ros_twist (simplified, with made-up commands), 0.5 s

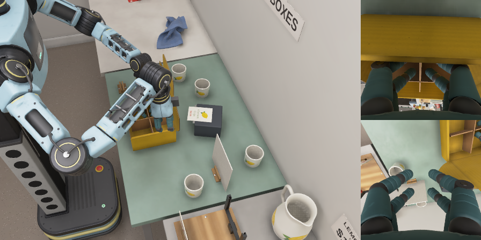R 480 -307 274, 9 2 -100, 20 98 4, 24, tips 19 -20 131, 19 20 131, -19 20 131, -19 -20 131. L 448 -60 58, -2 -38 -93, 100 2 -3, 15, tips 19 16 131, 19 -16 131, -19 -16 131, -19 16 131. Base. Camera 365 -962 1107, 15 61 -78, 97 -25 0

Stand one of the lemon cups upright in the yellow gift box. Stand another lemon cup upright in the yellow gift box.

right_twist: {linear: {x: 0.000, y: 0.000, z: 0.000}, angular: {x: 0.00, y: 0.00, z: 0.00}}
right_gripper: {position: 0.024}
right_thumb: {thumb_x: 0.000, thumb_y: 0.000, thumb_z: 0.000}
right_index: {index_x: 0.000, index_y: 0.000, index_z: 0.000}
right_middle: {middle_x: 0.000, middle_y: 0.000, middle_z: 0.000}
right_ring: {ring_x: 0.000, ring_y: 0.000, ring_z: 0.000}
left_twist: {linear: {x: -0.008, y: 0.051, z: 0.132}, angular: {x: 0.02, y: -0.01, z: 0.20}}
left_gripper: {position: 0.024}
left_thumb: {thumb_x: 0.000, thumb_y: 0.009, thumb_z: 0.000}
left_index: {index_x: 0.000, index_y: -0.007, index_z: 0.001}
left_middle: {middle_x: 0.000, middle_y: -0.008, middle_z: 0.000}
left_ring: {ring_x: 0.000, ring_y: 0.008, ring_z: 0.000}
cmd_vel: {linear: {x: 0.000, y: 0.000}, angular: {z: 0.000}}
